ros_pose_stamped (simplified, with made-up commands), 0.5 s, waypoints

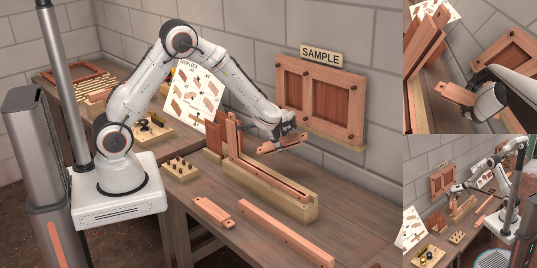R 685 190 164, 28 17 -95, 44 85 28, 44, tips 22 34 177, 34 99 178, 9 98 178, -14 61 80, -31 60 73. Base. Camera 100 -1293 1044, 16 87 -46, 97 -23 -10
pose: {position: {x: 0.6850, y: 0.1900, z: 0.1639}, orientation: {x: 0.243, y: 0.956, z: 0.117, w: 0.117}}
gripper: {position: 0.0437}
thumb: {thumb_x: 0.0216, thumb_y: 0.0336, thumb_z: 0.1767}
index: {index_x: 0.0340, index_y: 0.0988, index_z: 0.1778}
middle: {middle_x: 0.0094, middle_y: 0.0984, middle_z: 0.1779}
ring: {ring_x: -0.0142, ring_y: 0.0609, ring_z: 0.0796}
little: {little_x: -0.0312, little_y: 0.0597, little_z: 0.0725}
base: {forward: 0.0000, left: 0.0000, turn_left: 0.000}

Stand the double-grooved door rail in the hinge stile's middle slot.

pose: {position: {x: 0.6406, y: 0.1526, z: 0.2290}, orientation: {x: 0.066, y: 0.937, z: 0.135, w: 0.317}}
gripper: {position: 0.0291}
thumb: {thumb_x: 0.0242, thumb_y: 0.0637, thumb_z: 0.1686}
index: {index_x: 0.0324, index_y: 0.0853, index_z: 0.1748}
middle: {middle_x: 0.0081, middle_y: 0.0840, middle_z: 0.1729}
ring: {ring_x: -0.0143, ring_y: 0.0616, ring_z: 0.0791}
little: {little_x: -0.0306, little_y: 0.0596, little_z: 0.0725}
base: {forward: 0.0000, left: 0.0001, turn_left: 0.000}
